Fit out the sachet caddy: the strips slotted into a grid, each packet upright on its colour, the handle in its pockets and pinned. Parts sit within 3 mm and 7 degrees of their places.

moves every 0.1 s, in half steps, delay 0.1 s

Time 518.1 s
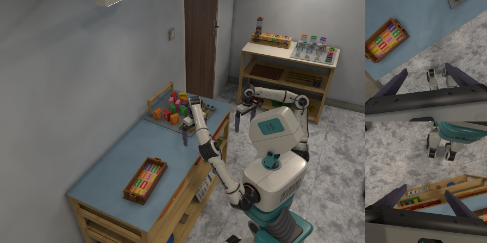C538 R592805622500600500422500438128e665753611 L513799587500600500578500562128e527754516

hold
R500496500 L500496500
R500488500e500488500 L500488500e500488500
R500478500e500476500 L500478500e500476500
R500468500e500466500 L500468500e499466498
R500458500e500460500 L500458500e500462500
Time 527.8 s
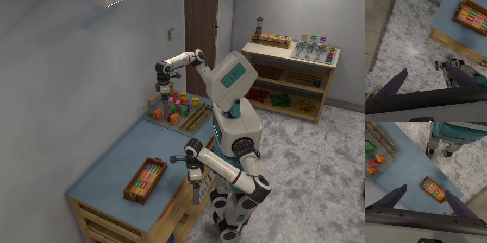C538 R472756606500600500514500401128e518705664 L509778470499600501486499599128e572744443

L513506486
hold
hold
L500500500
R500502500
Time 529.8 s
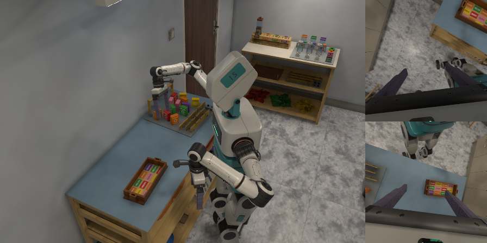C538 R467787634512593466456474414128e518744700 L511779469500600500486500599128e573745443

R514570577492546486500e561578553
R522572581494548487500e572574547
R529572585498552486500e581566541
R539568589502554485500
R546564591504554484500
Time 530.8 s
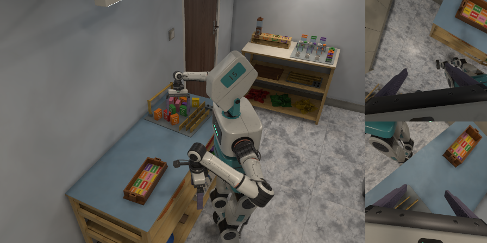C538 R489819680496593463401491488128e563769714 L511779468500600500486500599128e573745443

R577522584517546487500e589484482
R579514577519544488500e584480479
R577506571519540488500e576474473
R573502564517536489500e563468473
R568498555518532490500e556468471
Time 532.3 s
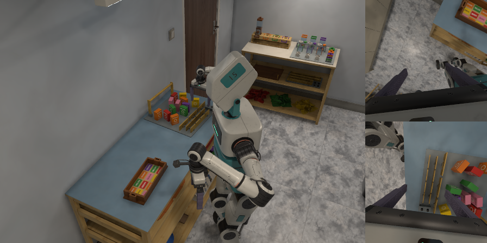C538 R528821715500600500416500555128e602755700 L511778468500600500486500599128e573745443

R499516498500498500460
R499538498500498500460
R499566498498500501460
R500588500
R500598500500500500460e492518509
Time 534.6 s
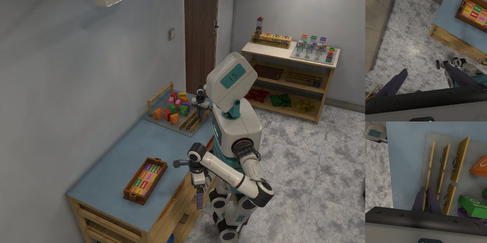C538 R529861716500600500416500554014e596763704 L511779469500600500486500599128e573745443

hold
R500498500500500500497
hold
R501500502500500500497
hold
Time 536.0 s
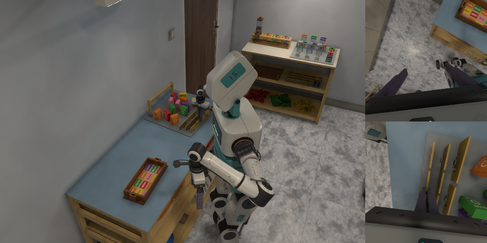C538 R529862716500600500416500554005e596762705 L511778468500600500486500599128e573745443

R500472500
R496446495
R490424488e514488490
R474416474e499492498
R456422457e484498511
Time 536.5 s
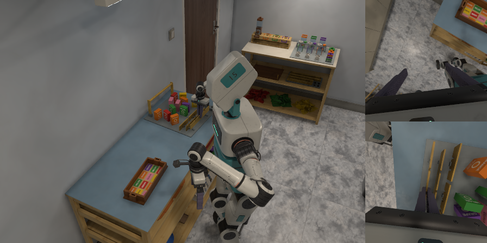C538 R528851715500600500416500554005e598759703 L511779468500600500486500599128e573745443

R441444440500498500500
R429468429500496500500
R425484424
R423490425498498501500
R423492425498498501500e402520529
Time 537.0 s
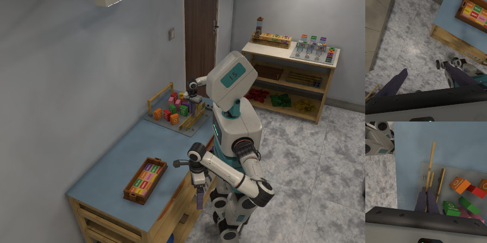C538 R512837698501600501415500552005e585759709 L511779468500600500486500599128e573745443

R423494425498496501500
R423494425
R425494422501498502500
R427494422501498502500
R428494419
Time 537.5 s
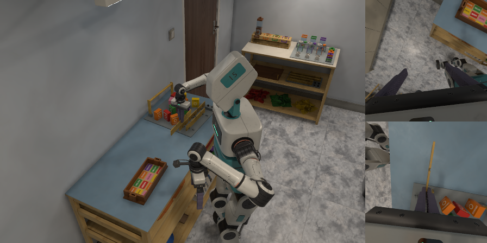C538 R491835677500600500414500550005e556764715 L511778469500600500486500599128e573745443

R432496418498496501500
R435498415
R437498414501496502500
R438498412e401510454
R444498408500498500500e405502447
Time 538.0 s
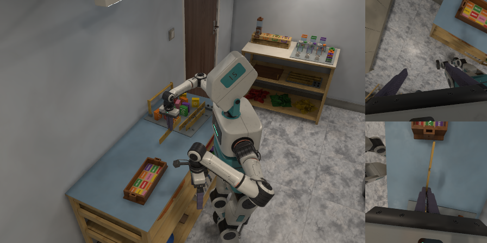C538 R472835654501600500412500548005e525769707 L511778469500600500486500599128e573745443

R447500405498496501500
R451502404499496502500
R455502403499496502500
R458502402
R460504401500498500500
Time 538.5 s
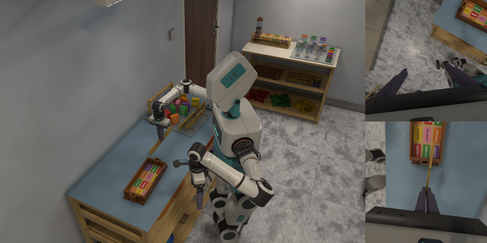C538 R458835628501600500411500545005e501771689 L511778469500600500486500599128e573745443

R464506400501496502500
R468506399499496502500
R470506398499496502500
R474508397
R475510395498496501500
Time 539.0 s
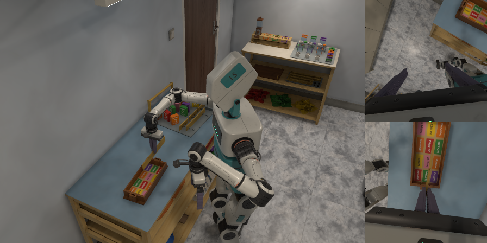C538 R448836597501600501409500542005e484772659 L511778469500600500486500599128e573745443

R476512397498496501500
R479520400
R480528410499496502500
R487534443
R493534477
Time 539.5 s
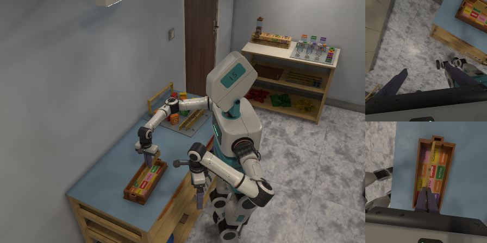C538 R443841572501600500408501540005e481774637 L511779468500600500486500599128e573745443

R496524495
R500514500500500500500
R500508500
R500506500
hold
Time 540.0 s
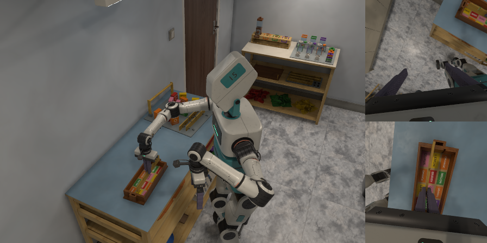C538 R442847569500600500408500539005e481777634 L511779468500600500486500599128e573745443

hold
hold
R498508501
R498514499
R499514498
R502508499
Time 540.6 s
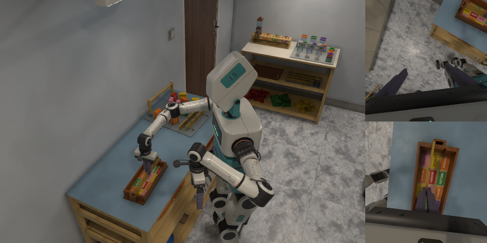C538 R442849569500600500408500539005e481778633 L511778468500600500486500599128e573745443

R500508500
R500508500
R498506501
hold
R502502499
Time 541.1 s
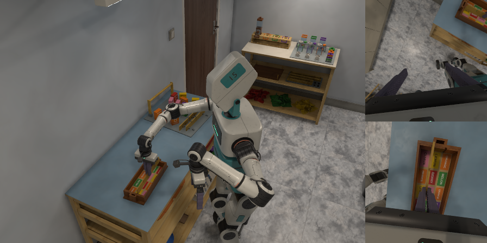C538 R442851569500600501408500539005e481779633 L511779468500600500486500599128e573745443

R503502497
R502504499
R500508500
R498514501
R498520501
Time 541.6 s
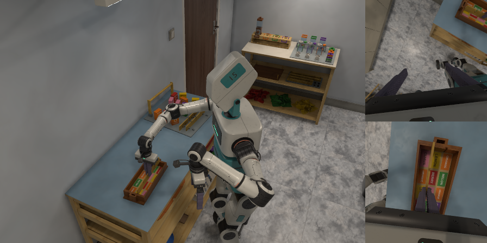C538 R442853569500600500408500539005e482780633 L511778468500600500486500599128e573745443

R500528500
R500534500
R500530500
R500520500
R500514500
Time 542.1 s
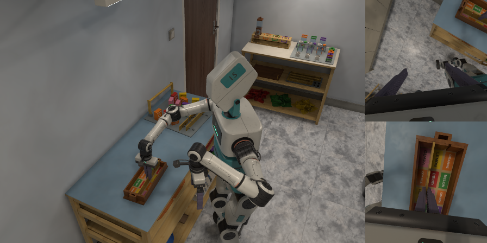C538 R442860569500600500408500539005e482783632 L511779468500600500486500599128e573745443

R500508500
R500504500
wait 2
R500502500500500500510
hold
L500500500
hold
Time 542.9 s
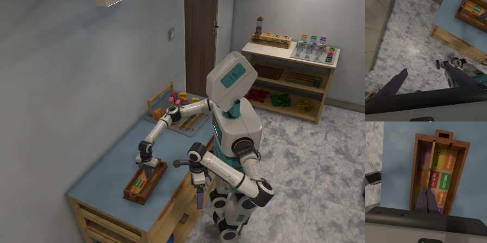C538 R442861569500600500408500539005e482784632 L511778468500600500486500599128e573745443

hold
R500500500
R500488500
R500466500
R501444510
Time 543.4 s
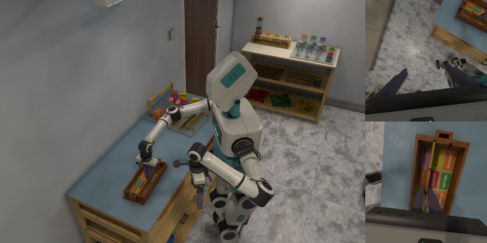C538 R442860569500600500408500539015e482783632 L511778468500600500486500599128e573745443

R506432527
R511434553500502500505
R517450580500504500500
R521470600
R524484608501504498500
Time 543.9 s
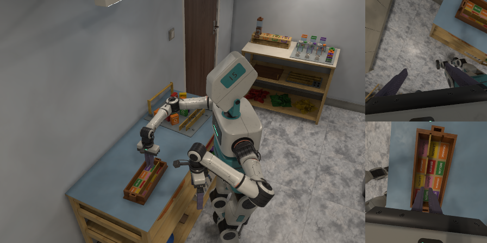C538 R446844586499600500409499541015e482775652 L511778468500600500486500599128e573745443

R525490607501504498500
R525492607
R527494607501504498500
R530496608
R533496605500502500500
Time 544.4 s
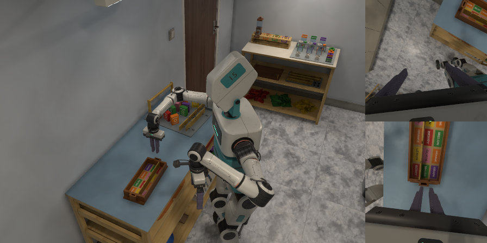C538 R452841612500600500410500544020e490774674 L511778469500600500486500599128e573745443

R537496604500504500500
R541496603
R543496602501504498500
R546498599
R548500598501502498500
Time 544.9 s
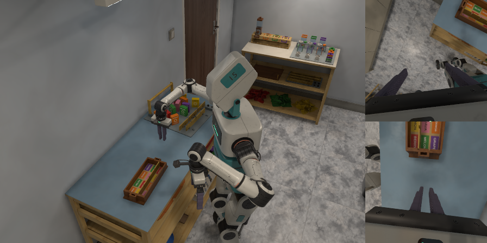C538 R462840641499600500412500547020e509773697 L511778468500600500486500599128e573745443

R552502597501504498500
R555502594500504500500
R557502594500502500500
R561502593501502498500
R562504590501504498500
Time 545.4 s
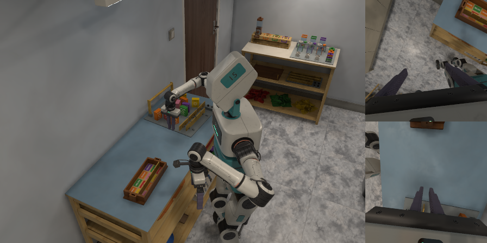C538 R477841668500600500413500549020e535768711 L511778469500600500486500599128e573745443

R565506587500504500500
R569506586e602478505
R569506586500502500500e601482497
R569506584500504500500e595486491
R573508585501504498500
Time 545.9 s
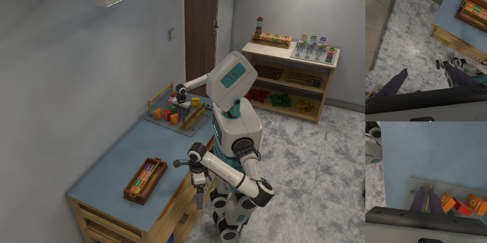C538 R498842694499600499414500552020e570761714 L511778468500600500486500599128e573745443

R571508583
R572510583502502499500
R570512582500504500500
R567520578e550496479
R552528562
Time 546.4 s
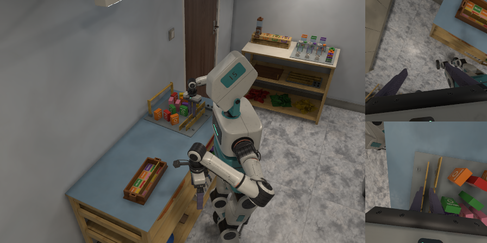C538 R515845715500600499416500554020e586757709 L511779468500600500486500599128e573745443

R527532534502502499500
R508528512
R501516502
R500506500
hold
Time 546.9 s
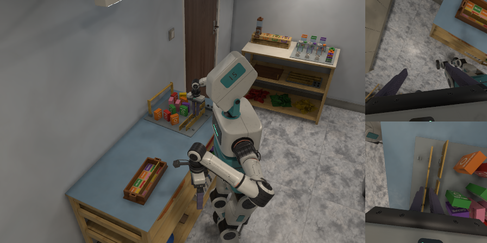C538 R520852722500600500416500555020e590758707 L511778468500600500486500599128e573745443

hold
hold
R500512500
R502524499500500500497
R500534500
R500538500
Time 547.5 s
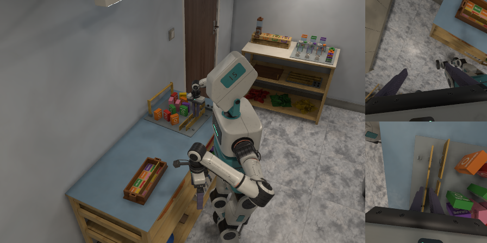C538 R521854721500600500416500555020e589758708 L511778468500600500486500599128e573745443

R500534500e489512505
R499524498
R500512500500500500497
hold
R500500500500500500497
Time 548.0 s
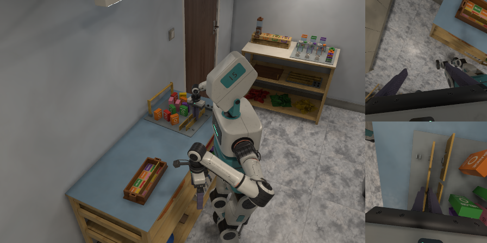C538 R520862721500600500416500554014e586760709 L511778468500600500486500599128e573745443

hold
R500500500500500500497
hold
R500500500500500500497
hold
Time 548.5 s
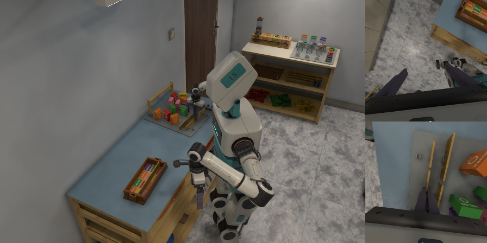C538 R520862721500600500416500554004e586760709 L511778468500600500486500599128e573745443

hold
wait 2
R500488500500500500508
R500472500
R496446495
R490424486e516490491
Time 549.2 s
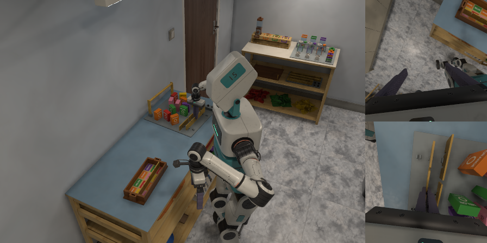C538 R520859721500600500416500554004e587759708 L511778469500600500486500599128e573745443

R477416471500498500500e505494496
R459422454e489500505
R444444439500498500500e461502516
R437468427499498498500e446506522
R431482420e430512525
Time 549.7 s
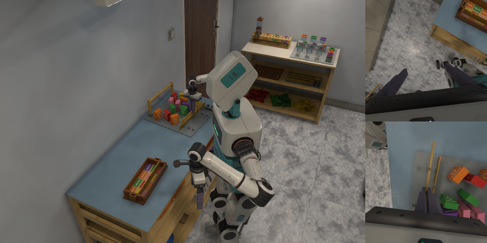C538 R512839712500600500415499553005e586758709 L511778468500600500486500599128e573745443

R428490419498496501500e423514523
R428494419e416518519
R430494418500496500500
R430492418
R432494418
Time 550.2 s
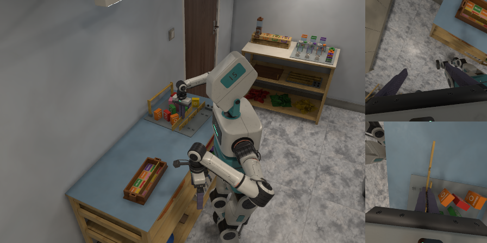C538 R491836687501600501414500551005e558763714 L511778469500600500486500599128e573745443

R432496418499498502500
R433496415499496502500
R437496414498496501500
R438498412500496500500
R440498411e401512461
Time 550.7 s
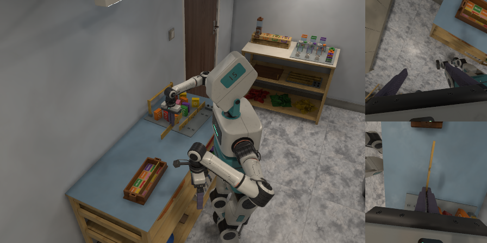C538 R475835666501600500413501549005e535768711 L511778469500600500486500599128e573745443

R442498411501498502500
R444498408499496502500
R448502407498496501500
R449502407
R451502404501496502500
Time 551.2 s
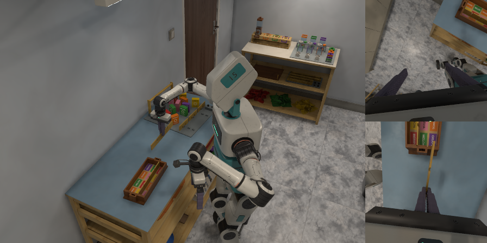C538 R459835641501600500411501546005e509772697 L511778468500600500486500599128e573745443

R453504403
R455506403499496502500
R457506402
R460504401498498501500
R462506401500496500500
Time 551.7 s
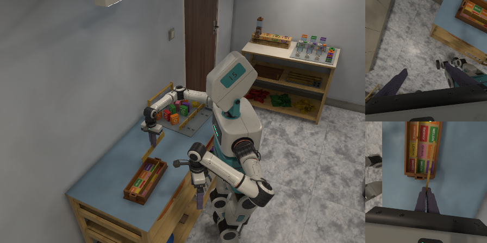C538 R446836611501600500410500544005e488774669 L511778469500600500486500599128e573745443

R462508401
R462508401499496502500
R464510400
R465520404499498502500
R468530413499496502500
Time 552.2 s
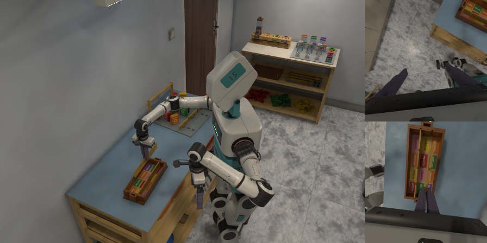C538 R437838586501600500409501541005e481774646 L511778469500600500486500599128e573745443

R480534446
R491532476
R494524495
R498516501
R501510502
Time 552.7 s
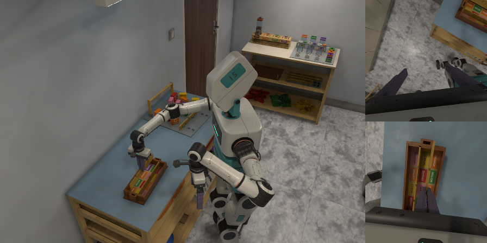C538 R432846573500600500408500540005e481777630 L511778469500600500486500599128e573745443

R501506502
R500502500
hold
hold
R500506500
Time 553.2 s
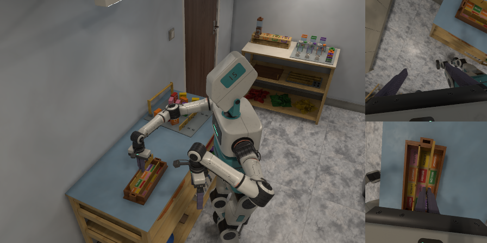C538 R432848573500600500408500540005e481778631 L511778468500600500486500599128e573745443

R500514500
R500514500
R500508500
R501506502
R501508502
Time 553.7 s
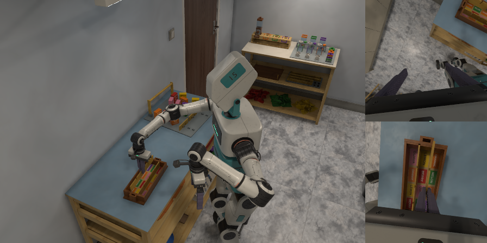C538 R432850573500600500408500539005e482779630 L511778468500600500486500599128e573745443

R498506501
hold
R502502499
R504502499
R502504499
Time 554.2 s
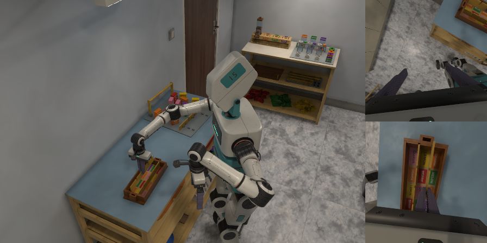C538 R433852573500600500408500540005e482780631 L511778468500600500486500599128e573745443

R498508501
R498514501
R500520500
R500528500
R500534500
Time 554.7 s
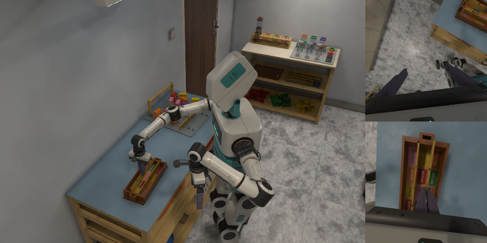C538 R433855573500600500408500539005e482781630 L511778468500600500486500599128e573745443

R500530500
R500522500
R500512500501500502500
R500508500
hold
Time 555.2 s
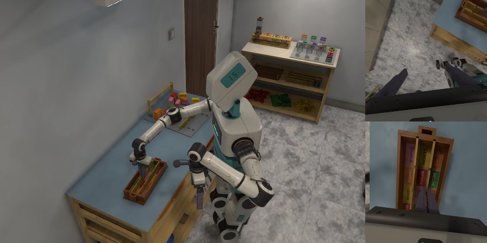C538 R433862573499600500408500539005e483784629 L511778468500600500486500599128e573745443

hold
hold
R500504500500500500510
hold
hold
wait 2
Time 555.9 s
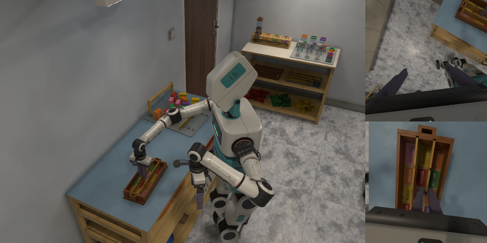C538 R432862573499600500408499540015e483784629 L511779468500600500486500599128e573745443

hold
R500486500
R500464500
R502444508
R507432525500502500500
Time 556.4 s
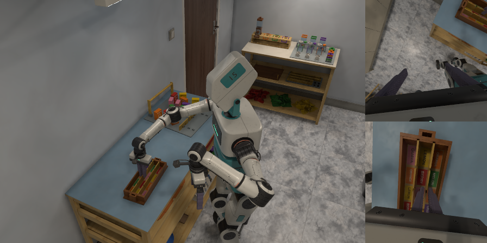C538 R433857573499600500408499539015e482783630 L511778468500600500486500599128e573745443

R517436549499502498505
R527452578499502498500
R532470595
R534484601501504498500
R534492602501504498500
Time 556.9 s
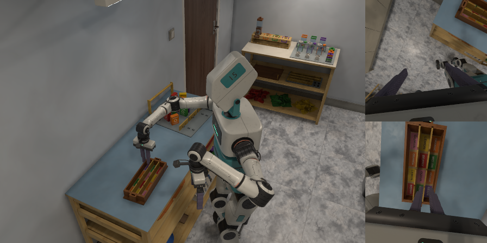C538 R439843592499600500409499541020e482777651 L511778469500600500486500599128e573745443

R536494602
R536494602501502498500
R536494602501504498500
R538494601
R542496600499502498500
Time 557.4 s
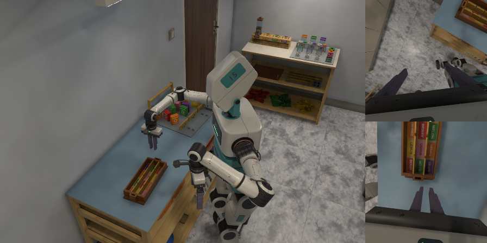C538 R448842620499600500410499544020e492776678 L511779468500600500486500599128e573745443

R544498600499504498500
R543498598
R543496598502504499500
R545498597
R549500596
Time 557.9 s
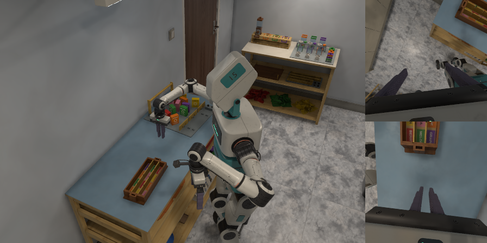C538 R460841647499600500412499547020e512774699 L511779468500600500486500599128e573745443

R551500593499502498500
R551500593499504498500
R551502593502504499500
R554502592
R556504592499502498500
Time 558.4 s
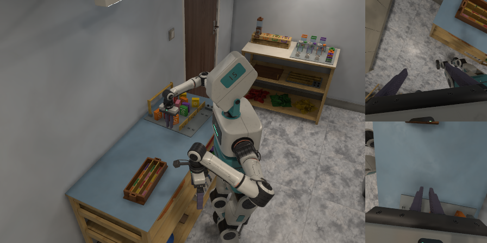C538 R474841674499600500413499549020e536768711 L511778468500600500486500599128e573745443

R558504591499504498500
R560506591e586482508
R560506589502502499500e582484501
R559506587500504500500
R563508588
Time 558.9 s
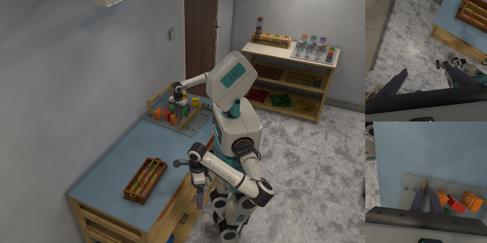C538 R490842699500600500414500551020e560762714 L511778469500600500486500599128e573745443

R563506588502502499500
R561506586502502499500
R563508586500504500500
R561514586e540494488
R557522581e533502490
